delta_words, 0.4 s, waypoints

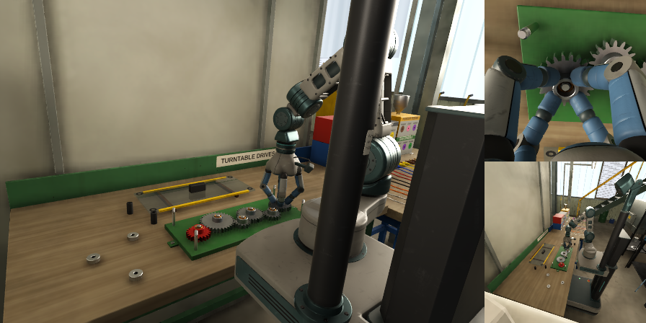R 146 391 874, 0 100 -1, -99 0 11, 24, tips 0 -22 154, 22 0 155, 0 21 155, -20 0 154. Base. Camera 443, 2 30 96, 100 -6 0

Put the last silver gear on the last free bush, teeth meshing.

R down 8 tipaway 0 close 15t500516492i470501481m502471482r527501483
